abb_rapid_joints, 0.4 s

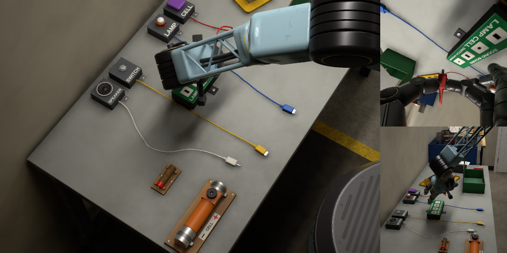R joints -39 48 -29 101 -23 53 14, 689 25 123, -5 -68 -74, 94 22 -27, 9, tips 0 -19 158, 30 94 177, 0 13 160, -30 95 176. Torso joints 517. Camera 338 886 1456, 22 -43 -88, -91 -41 -3
MoveAbsJ [-39.2,48.5,-28.7,101.2,-23.4,52.9,14.3], vmax, fine, tool0;
g_MoveTo 9.3;
Set_thumb [0.0,-19.4,157.7];
Set_index [30.3,94.2,176.7];
Set_middle [0.0,13.2,159.9];
Set_ring [-30.3,94.7,176.3];
Set_torso [517.0];

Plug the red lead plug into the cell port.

MoveAbsJ [-43.7,58.8,-33.5,89.2,-21.7,64.3,27.5], vmax, fine, tool0;
g_MoveTo 0.0;
Set_thumb [0.0,-3.5,147.5];
Set_index [30.3,93.5,176.7];
Set_middle [0.0,-9.9,144.9];
Set_ring [-30.3,94.2,176.3];
